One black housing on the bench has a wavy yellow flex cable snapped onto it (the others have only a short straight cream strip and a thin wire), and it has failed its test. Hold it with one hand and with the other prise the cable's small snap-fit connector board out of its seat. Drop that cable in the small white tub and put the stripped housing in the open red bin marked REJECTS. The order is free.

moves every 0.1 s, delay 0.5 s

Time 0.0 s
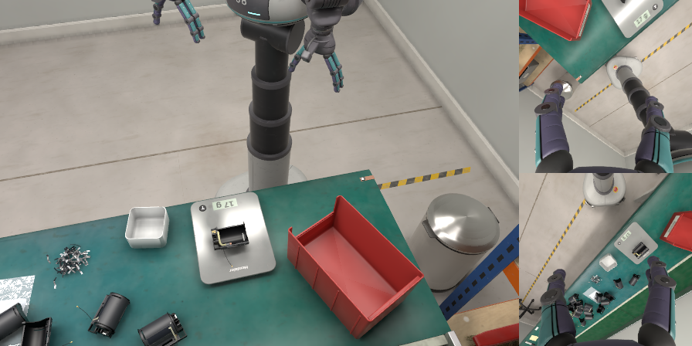C552 R464606412500600500585500447083t500450596i508549597m492549597e453559466 L527624400500600500415500553083t500550596i508451597m492451597e520553448

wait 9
R500502499499499500500 L499500499500499500500
R501511491496496501500t500504500i500496500m500496500 L496504495501493502500e503500491
R501523482493493502500t500507500i500493500m500493500 L492508491503486504500e506499483
R502532475490491502500t500510497i500490497m500490497 L490509489504484505500e507500479
R502537471488489502500t500510493i500490493m500490493 L490509489503484506500e507500480
R501540470487488503500t500509492i500490491m500490491 L490509489503483506500e503503481
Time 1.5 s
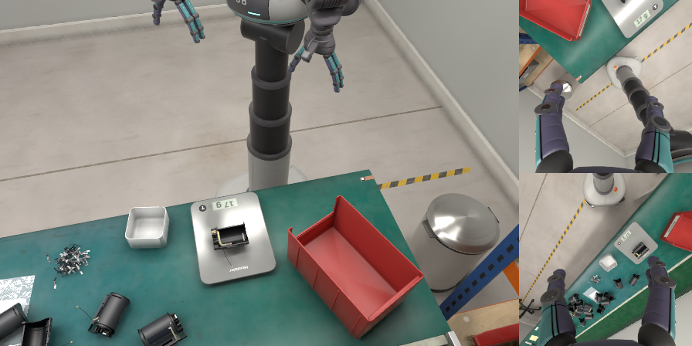C552 R464606412500600500585500448083t500450596i508549597m492549597e453559466 L527624400500600500415500552083t500550596i508451597m492451597e520553448

R501540470487487503500t500508491i500490491m500490491 L489509489503483505500e499505482
R502539469487487503500t500509493i500491493m500491493 L489510489503483505500
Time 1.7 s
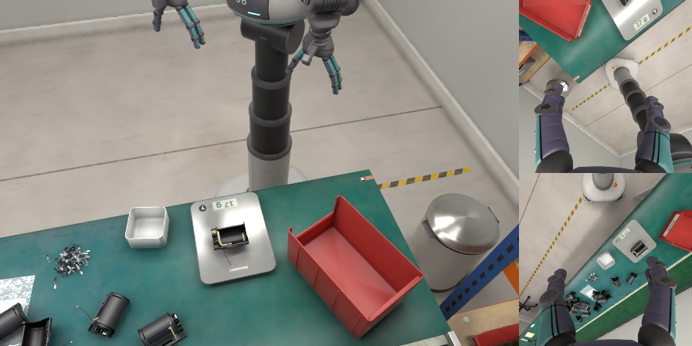C552 R464610409499600496587499451083t500453596i508546597m492546597e453560466 L526625399498600501411497546083t500550596i508451597m492451597e521553446

R502539470487488503500t500510496i500490496m500490496 L490510489503484505500
R502535474488490502500t500509498i500490498m500490498 L490509489504484505500
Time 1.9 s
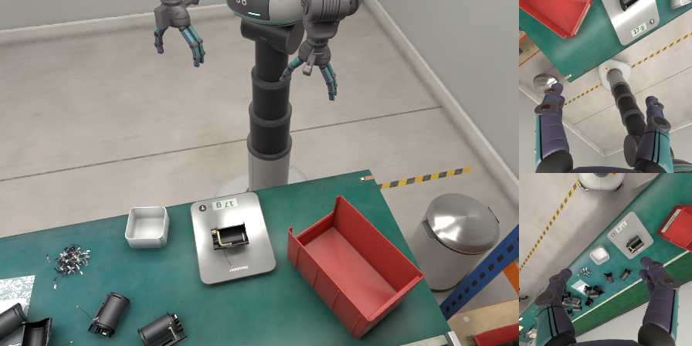C552 R464620401498599485592496460065t500461594i508537595m492537595e453564460 L523628396492600504405491531083t500550596i508451597m492451597e523553439

R501527479490492502500t500509500i500495500m500495500 L490509490504483505500
R500515488495495501500i500495500m500495500 L490509490503483505500
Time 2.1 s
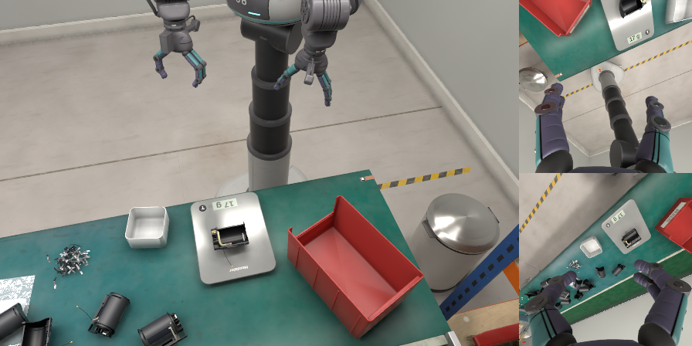C552 R464627396497597477594495467056t500465590i508532590m492532590e453566458 L521630394488599505403488521083t500550596i508451597m492451597e523553437

Rt500502500i500495500m500495500 L490509489503484505500
Ri500496500m500496500 L490509489503484506500
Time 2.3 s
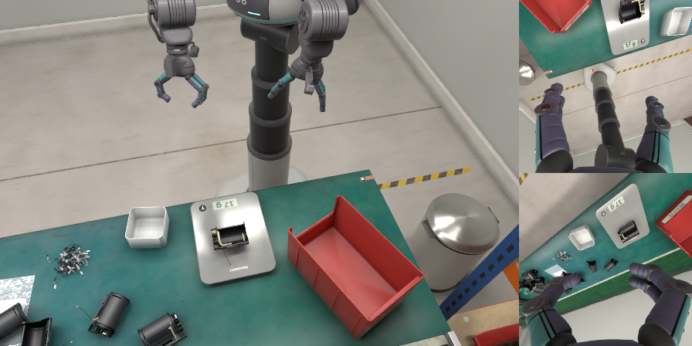C552 R465637387498594465598494480041t500472585i508525585m492525585e454574451 L518632391483598506402483506083t500550596i508451597m492451597e523555432

Rt500501500 L490509489503483506500
Rt500503500 L490509490503483505500
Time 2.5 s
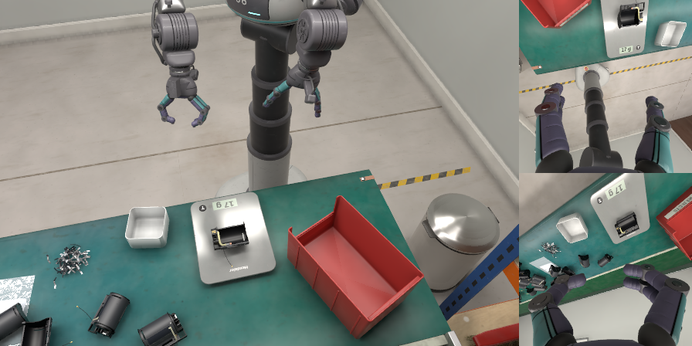C552 R465644382499591458599494486031t500478584i508520585m492520585e454579448 L516634388478597507403479492083t500550596i508451597m492451597e522557428

Rt500502499i500498499m500498499 L490509490503484505500
Rt500506496i500494497m500494497 L490509490503484505500
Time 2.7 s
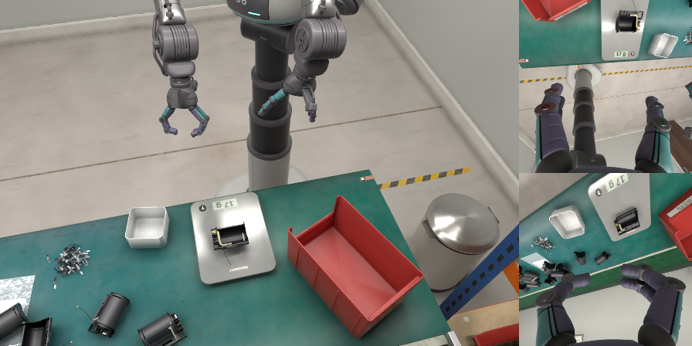C552 R465645381500590457599494488026t500481585i508518585m492518585e454580447 L513636386474596506405476479083t500550596i508451597m492451597e522559425

Rt500501500i500499500m500499500 L490509489503483505500
Rt500500501i500502501m500502501 L490509489503483505500
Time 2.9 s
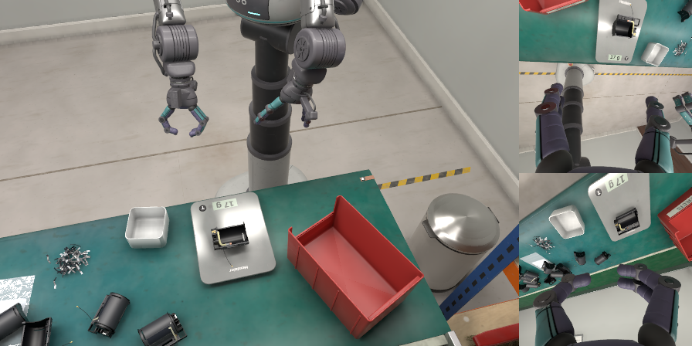C552 R465645381500590457599494488024t500480584i508516585m492516585e454580447 L511638383469595504410472467083t500550596i508451597m492451597e522560422

L489509490503484505500
L489509490503484505500
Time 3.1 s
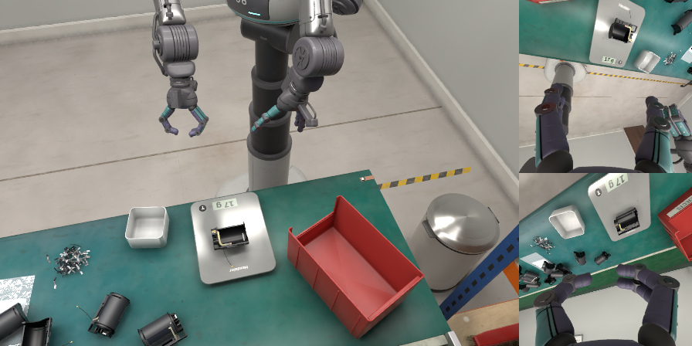C552 R465645381500590457599494488022t500482584i508515585m492515585e454580448 L509641381465594503416470455083t500550596i508451597m492451597e522562420

L490509489504484506500
L490510490504483506500
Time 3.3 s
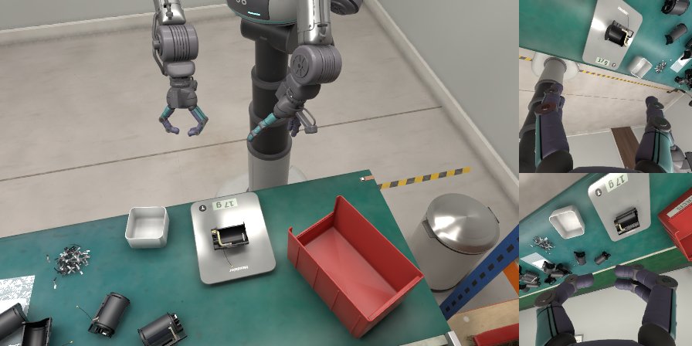C552 R465645381500590457599494488016t500485582i508512583m492512583e454580448 L507643378461592500424468444083t500550596i508451597m492451597e522564417

L490510490503483505500
L490509490503484505500e495510494
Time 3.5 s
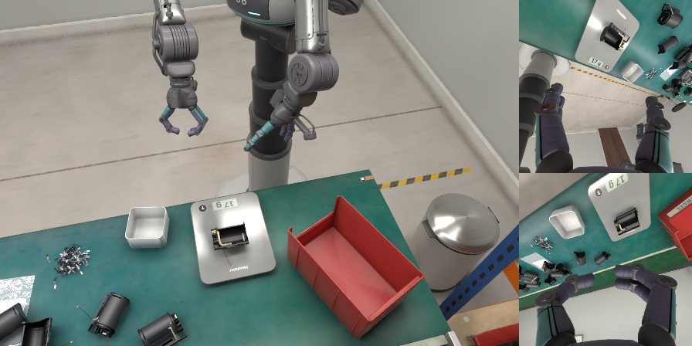C552 R465645381500590457599494488019t500484584i508514584m492514584e454580448 L505644377459591498431467436083t500550596i508451597m492451597e522564416

L489509489503484505500
L489509489503483505500
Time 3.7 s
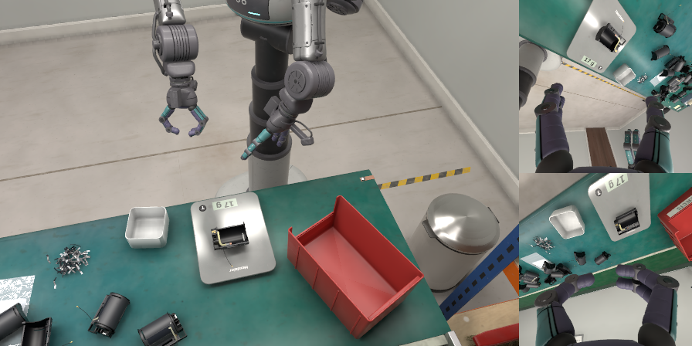C552 R465645381500590457599494488020t500484584i508515585m492515585e454580448 L502646374455589495440466427083t500550596i508451597m492451597e521566414

L490509490503483505500
L490509490503484505500
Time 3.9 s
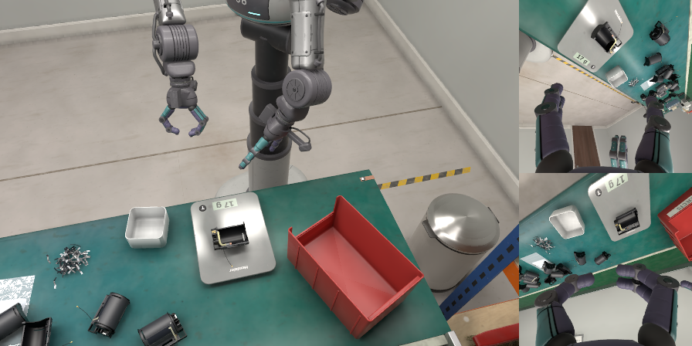C552 R465645381500591457599494488020t500484584i508515585m492515585e454580448 L500649372452588492452466419083t500550596i508451597m492451597e522568412

L490509490503484505500
L489509490503484505500
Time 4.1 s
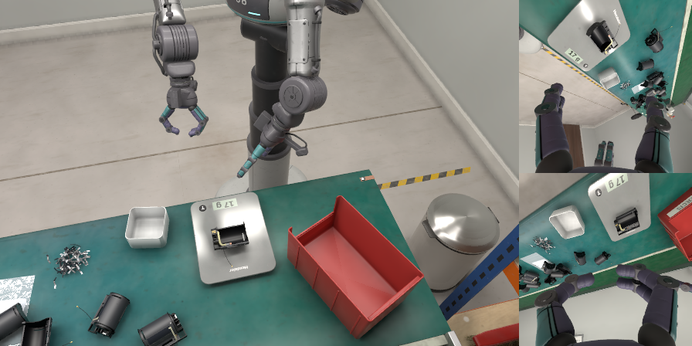C552 R465645381500591457599494488020t500484584i508515585m492515585e454580448 L497651369450586487467467412083t500550596i508451597m492451597e520572410

L489509490504483505500
L489509489504483505500
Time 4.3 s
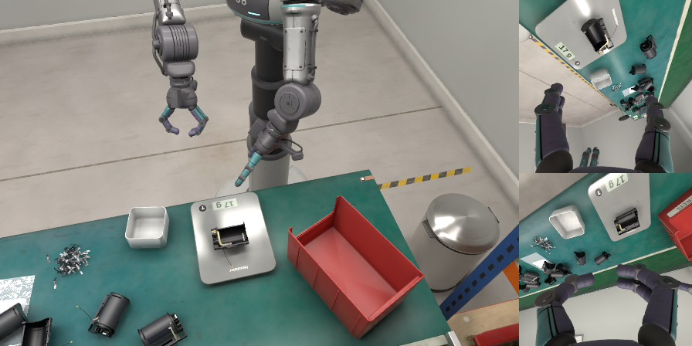C552 R465645381500591457599494488020t500484584i508515585m492515585e454580448 L495653366449584482480468407083t500550596i508451597m492451597e520574408

L490508490503485505500
L494505495501491503500
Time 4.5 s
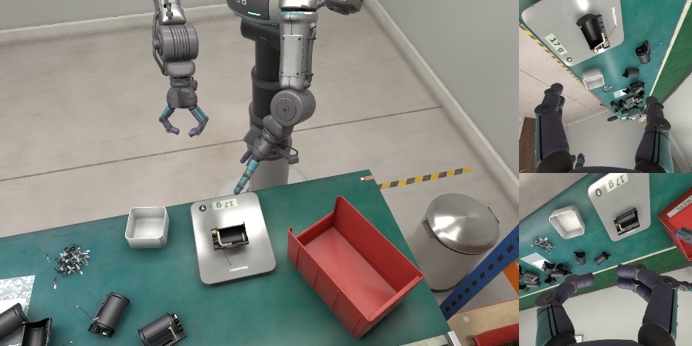C552 R465645381500591457599494488020t500484584i508515585m492515585e454580448 L492655364448582478493470405083t500550596i508451597m492451597e519576407

L499502499500497501500
L500500500
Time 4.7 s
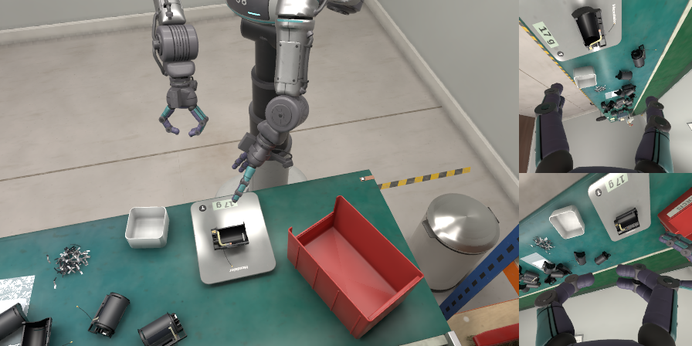C552 R465645381500591457599494488020t500484584i508515585m492515585e454580448 L490658361448581473507473404083t500550596i508451597m492451597e519578406

L500499500
hold
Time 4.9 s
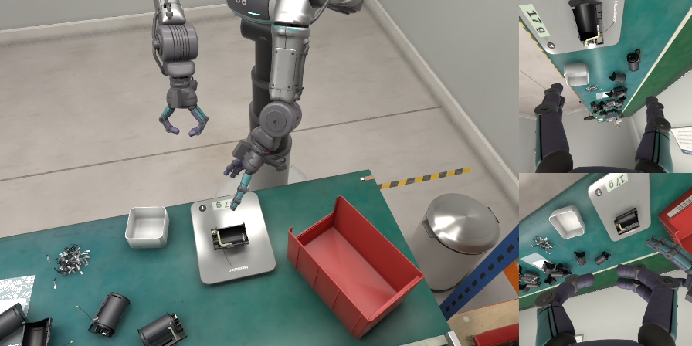C552 R465645381500591457599494488020t500484584i508515585m492515585e454580448 L488659359448580470516475405083t500550596i508451597m492451597e518580405

hold
hold
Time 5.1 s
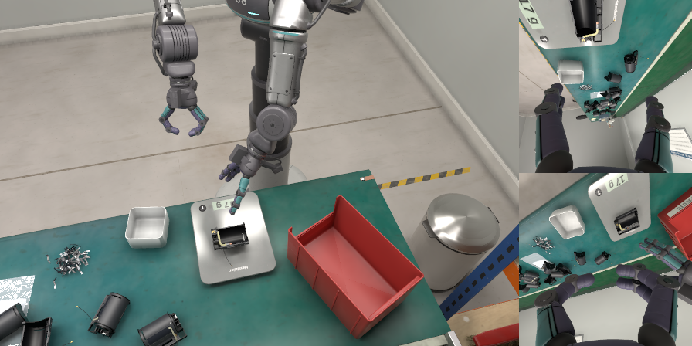C552 R465645381500591457599494488020t500484584i508515585m492515585e454580448 L487660359449580468522476405083t500550596i508451597m492451597e518581404

R500501500 L500501500
R500506500e501506500 L500506500e497507501
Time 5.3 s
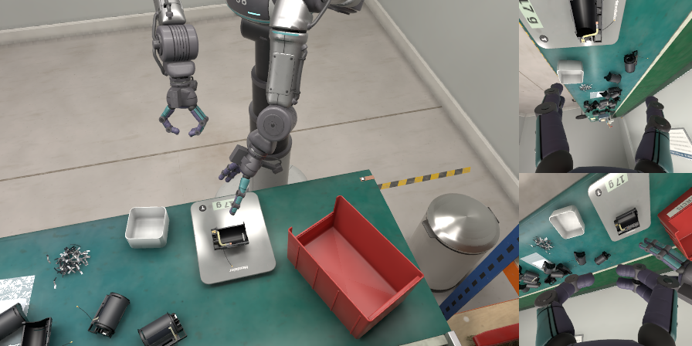C552 R465645381500591457599494488020t500484584i508515585m492515585e454580448 L487660358449580468522476405083t500550596i508451597m492451597e518581404

R501513500e501513500 L500513501e498514502
R501519500e500519500 L500519501e500519500
R500523500e500522499 L501523500e500523498
R500525500e500522499 L500525500e499524498
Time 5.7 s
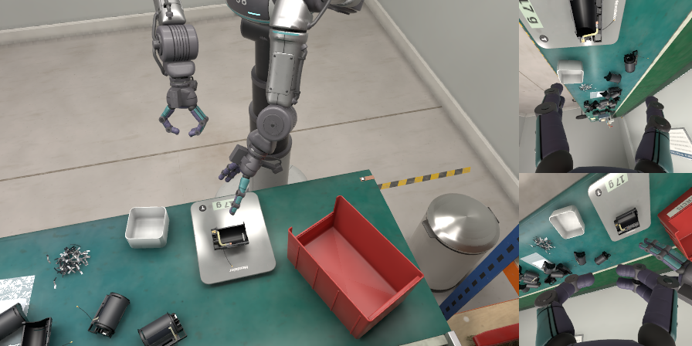C552 R465645381500591457599494488020t500484584i508515585m492515585e454580447 L487660358449580468522476405083t500550596i508451597m492451597e518582404

R500521500e500520500 L500521500e500521499
R500518501e500518501 L500518500e500518500
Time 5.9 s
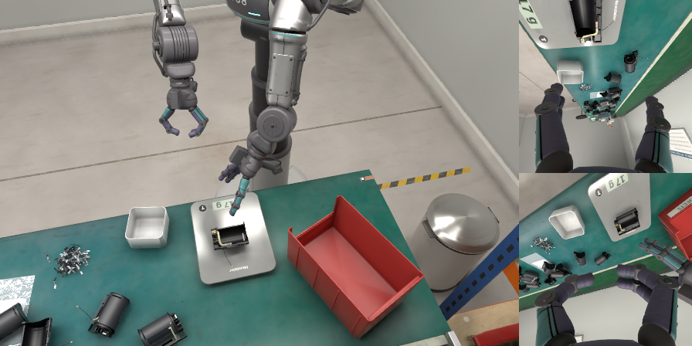C552 R465646381500590457599494488020t500484584i508515585m492515585e454581447 L487661358449580468522476405083t500550596i508451597m492451597e517583404

R500518501e500518501 L500518501e500519500
R500519500e500519500 L500519501e500519500
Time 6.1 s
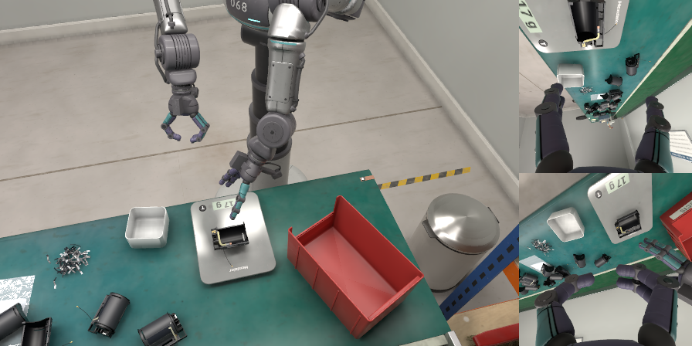C552 R465652381500590457599494488020t500484584i508515585m492515585e454588447 L487667358449580468522476405083t500550596i508451597m492451597e517590404

R500517500e500518500 L500517500e500518501
R500517500e500518501 L500517500e500518501
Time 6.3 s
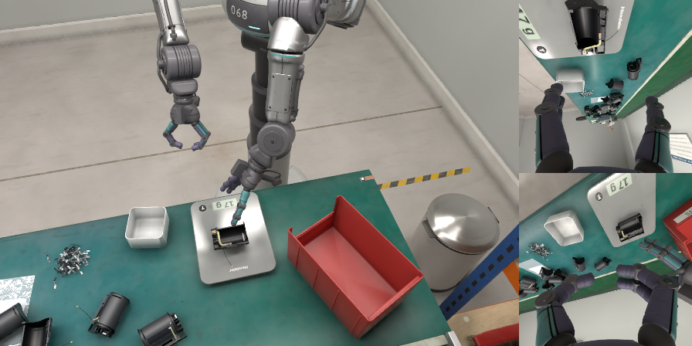C552 R465658381500591457599494488020t500484584i508515585m492515585e454593447 L487673358449580468522476405083t500550596i508451597m492451597e517594404

R500518500e500519500 L500518500e500519500
R500519500e500519500 L500518500e500519500
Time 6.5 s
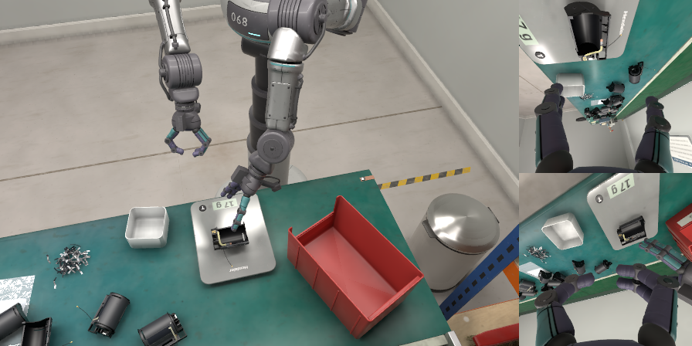C552 R465662381500590457599494488020t500484584i508515585m492515585e454597447 L487677358449580468522476405083t500550596i508451597m492451597e517599404

R501519501e500519500 L501519500e500519500
R501518501e500518501 L501518501e500518501
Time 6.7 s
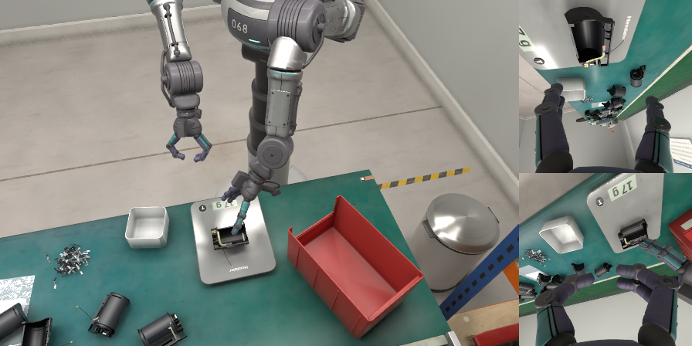C552 R465666381500591457599494488020t500484584i508515585m492515585e454601447 L487681358449580468522476405083t500550596i508451597m492451597e517603404

R500513500e499517502 L500514501e501515502
R500507500e499510502 L500507500e501509502
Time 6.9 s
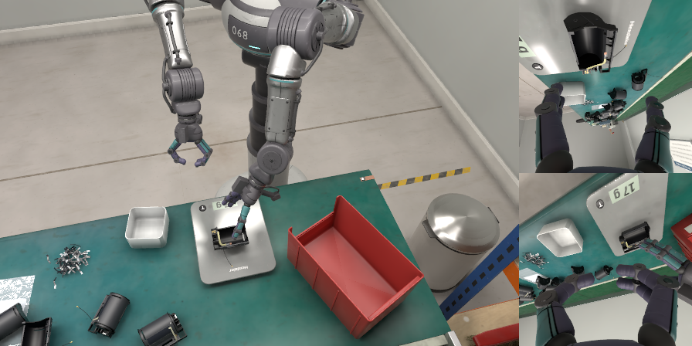C552 R465670381500590457599494488020t500484584i508515585m492515585e454605447 L487685358449580468522476405083t500550596i508451597m492451597e517607404

Re500503501
hold
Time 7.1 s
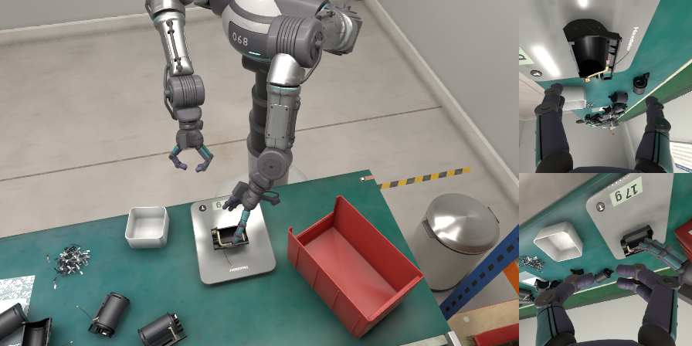C552 R465674381500591457599494488020t500484584i508515585m492515585e454610447 L487689358449580468522476405083t500550596i508451597m492451597e517611404

hold
hold
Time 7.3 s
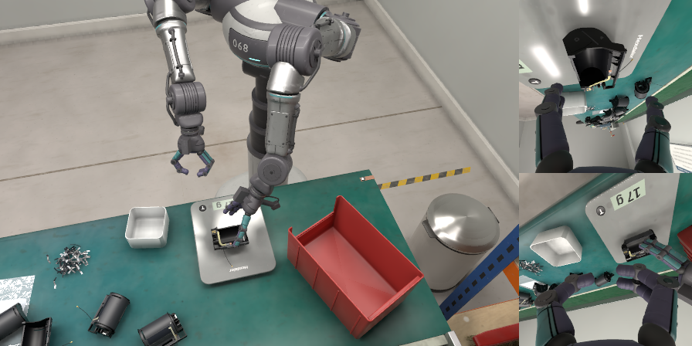C552 R465678381500591457599494488020t500484584i508515585m492515585e454613447 L487693358449580468522476405083t500550596i508451597m492451597e517615404

L501510502t500498500i500502500m500502500
L501520504t500495500i500505500m500505500
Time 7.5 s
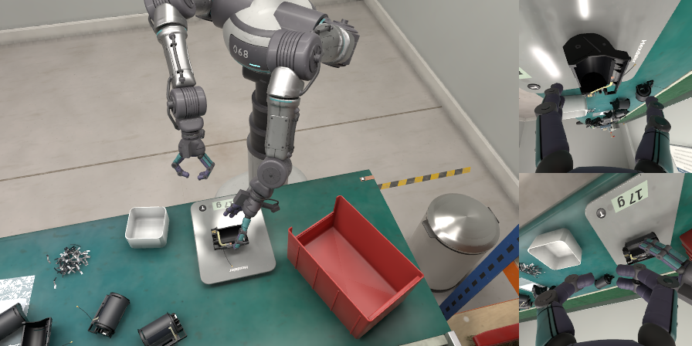C552 R465679381500591458599494488020t500484584i508515585m492515585e454614447 L487694358449580468522476405083t500550596i508451597m492451597e517616405

L501521503t500495500i500505500m500505500
L500516501t500496500i500504500m500504500
L500509501t500496500i500504500m500504500
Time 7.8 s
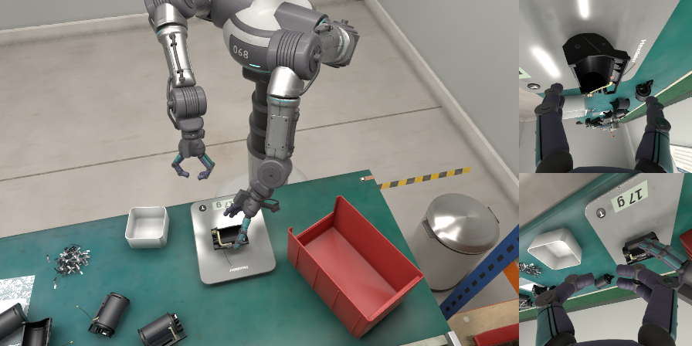C552 R465679381500591457599494488020t500484584i508515585m492515585e454614447 L487694358449580468522476405083t500550596i508451597m492451597e517615405

Li500504500m500504500
Lt500497500i500504500m500504500
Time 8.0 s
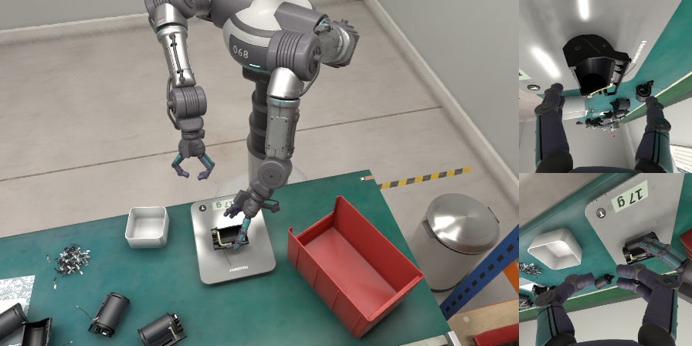C552 R465679381500591457599494488020t500484584i508515585m492515585e454614447 L487697359449580468522476405083t500549596i508452597m492452597e517618404

Lt500497500i500504500m500504500
Lt500497500i500504500m500504500
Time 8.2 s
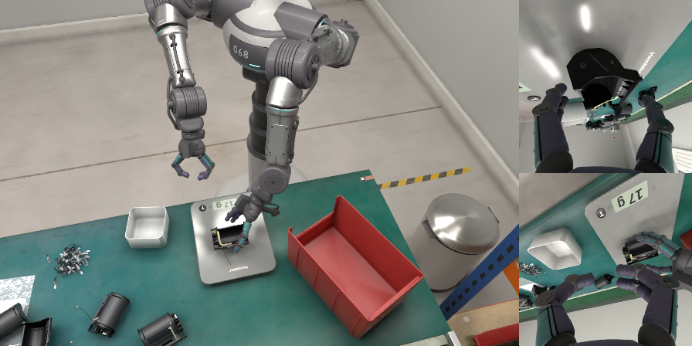C552 R465679381500591457599494488020t500484584i508515585m492515585e454614447 L487700359449580468522476405079t500546596i508455597m492455597e517620403

Lt500497500i500504500m500504500
Lt500497500i500504500m500504500
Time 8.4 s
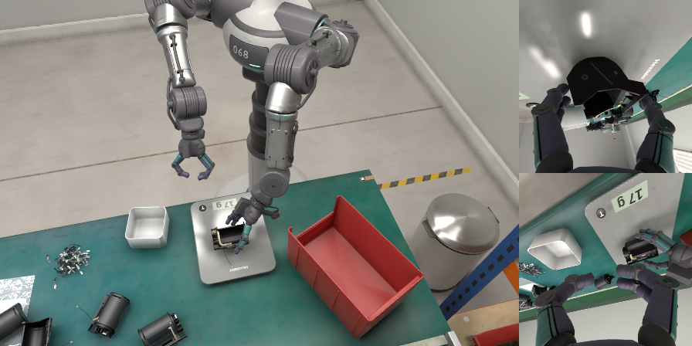C552 R465679381500591457599494488020t500484584i508515585m492515585e454614447 L487703359449580468522476405073t500543596i508458597m492458597e516622402

Lt500497500i500504500m500504500
Lt500497500i500504500m500504500
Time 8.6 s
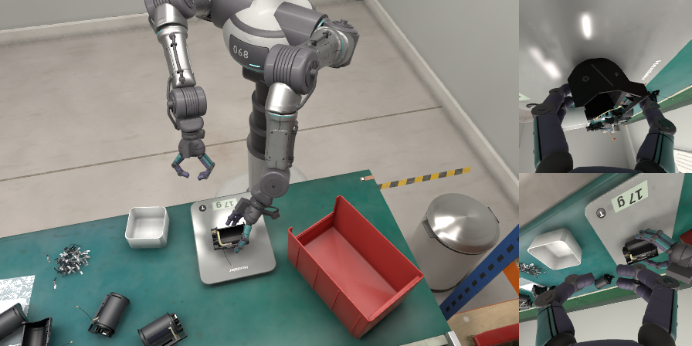C552 R465679381500591457599494488020t500484584i508515585m492515585e454614447 L487703360449580468522476405069t500541596i508461597m492461597e516622402

Lt500497500i500504500m500504500
Lt500497500i500505500m500504500
Lt500501500i500499500m500505500
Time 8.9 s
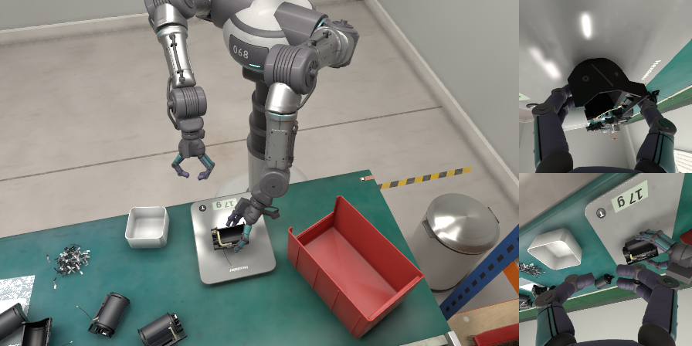C552 R465679381500591457599494488020t500484584i508515585m492515585e454614447 L487703360449580468522476405063t500538596i508464597m492464597e516622402

Li500499500
Lt500490500i500507500m500505500
